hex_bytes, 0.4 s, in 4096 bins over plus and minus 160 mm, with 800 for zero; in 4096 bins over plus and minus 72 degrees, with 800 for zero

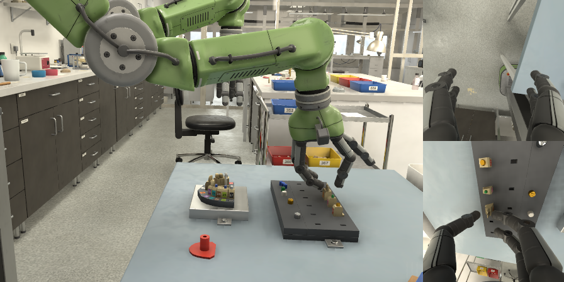R 211 245 728, 20 96 17, -98 19 7, 19, tips 18 -30 147, 18 4 144, -18 8 146, -18 -99 132. L 50 141 1097, 0 100 0, 9 0 -100, 126, tips 18 74 147, 18 -74 147, -18 -74 147, -18 74 147. Base. Camera 298, 1 24 97, 100 -2 0

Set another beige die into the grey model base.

827814887800800800DA18008008008008008008008008008008008007FC7FF7FE800800800000800800800800800800800800800800800800800800800
